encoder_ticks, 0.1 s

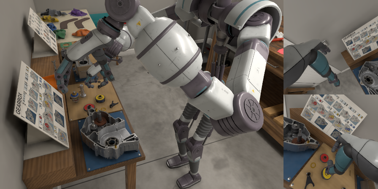R joints 52 50 -59 115 32 -69 54, 646 -171 156, 4 3 -100, 99 12 4, 22, tips 24 28 134, 25 87 135, 9 54 93. L joints 75 46 -36 101 54 -100 33, 729 302 520, -1 0 -100, -100 0 1, 119, tips 22 14 152, 30 -130 154, 6 -130 154. Torso joints 567. Base. Camera 773 871 895, -29 -74 -61, -94 35 3
2635,2616,1375,3354,2415,1261,2658,22,24,28,134,25,87,135,9,54,93,2905,2566,1638,3193,2667,912,2425,119,22,14,152,30,-130,154,6,-130,154,567,0,0,2048

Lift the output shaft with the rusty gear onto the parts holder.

2652,2536,1358,3336,2363,1193,2699,15,24,34,133,25,82,135,9,54,93,2905,2567,1638,3193,2667,912,2425,119,22,14,152,30,-130,154,6,-130,154,567,0,0,2048
